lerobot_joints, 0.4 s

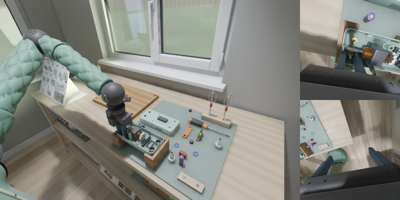R joints -3 118 22 115 -57 93 -148, 564 -478 317, 0 0 -100, 0 -100 0, 110. L joints 124 41 -117 136 105 -71 91, 509 103 76, 0 1 -100, 9 -100 -1, 23. Torso joints 451. Base. Camera 263 -335 553, 60 59 -54, 67 -74 -7
{"right_j1.pos": -3.0, "right_j2.pos": 117.8, "right_j3.pos": 21.7, "right_j4.pos": 115.1, "right_j5.pos": -57.4, "right_j6.pos": 92.9, "right_j7.pos": -147.9, "right_grip.pos": 100, "left_j1.pos": 123.8, "left_j2.pos": 41.3, "left_j3.pos": -116.8, "left_j4.pos": 136.2, "left_j5.pos": 105.3, "left_j6.pos": -70.7, "left_j7.pos": 91.5, "left_grip.pos": 21, "t1.pos": 451.2, "forward.pos": 0.0, "left.pos": 0.0, "turn_left.pos": 0.0}

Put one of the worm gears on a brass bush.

{"right_j1.pos": -2.9, "right_j2.pos": 117.8, "right_j3.pos": 21.7, "right_j4.pos": 115.2, "right_j5.pos": -57.4, "right_j6.pos": 92.9, "right_j7.pos": -147.8, "right_grip.pos": 100, "left_j1.pos": 125.8, "left_j2.pos": 41.7, "left_j3.pos": -114.6, "left_j4.pos": 135.7, "left_j5.pos": 108.3, "left_j6.pos": -73.0, "left_j7.pos": 90.7, "left_grip.pos": 21, "t1.pos": 451.4, "forward.pos": 0.0, "left.pos": -0.1, "turn_left.pos": 0.0}
